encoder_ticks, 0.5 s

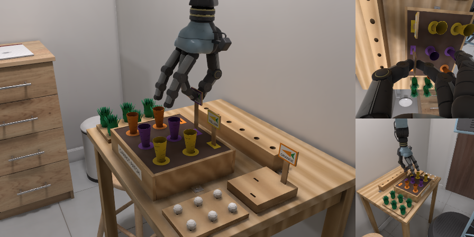R joints -51 61 -26 118 -105 -25 -49, 509 245 180, -5 -1 -100, -98 -21 6, 0, tips 0 -12 175, 30 98 176, 0 10 178, -30 94 176. Torso joints 813. Camera 217 -503 472, 28 87 -42, 95 -31 0
1464,2746,1750,3390,859,1765,1486,0,0,-12,175,30,98,176,0,10,178,-30,94,176,813

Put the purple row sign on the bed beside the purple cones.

1471,2753,1760,3386,873,1772,1472,0,0,-4,172,30,98,175,0,-4,171,-30,94,176,814
